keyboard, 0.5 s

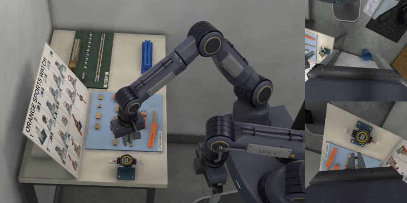R -13 1288 935, 0 100 0, -90 0 -44, 8. L 211 1063 641, 0 100 0, 25 0 -97, 110. Base. Camera 1384, 5 75 66, 100 -6 0

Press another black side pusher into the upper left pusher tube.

R> a16 s61 e40 x1
